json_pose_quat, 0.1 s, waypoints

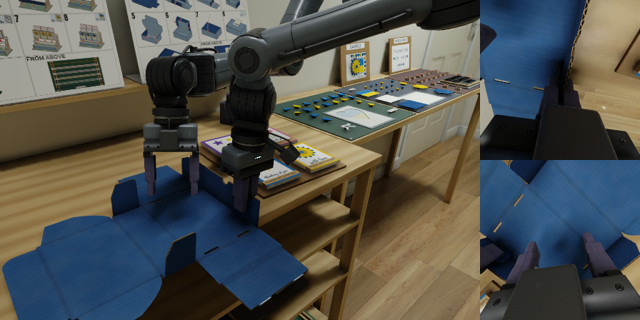R 648 -45 78, 17 24 -96, 82 -57 0, 70. L 534 32 43, 5 0 -100, -100 -5 -5, 11. Base. Camera 913 476 423, -57 -69 -44, -78 62 3
{"right": {"position": [0.648, -0.045, 0.078], "rotation": [0.068, -0.877, -0.457, -0.132], "gripper": 0.070}, "left": {"position": [0.534, 0.032, 0.043], "rotation": [0.019, -0.723, 0.691, -0.018], "gripper": 0.011}, "base": [0.000, 0.000, 0.000]}

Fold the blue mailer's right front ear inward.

{"right": {"position": [0.570, -0.124, 0.095], "rotation": [0.039, -0.951, -0.277, -0.132], "gripper": 0.056}, "left": {"position": [0.497, -0.014, 0.042], "rotation": [0.020, -0.722, 0.692, -0.021], "gripper": 0.000}}
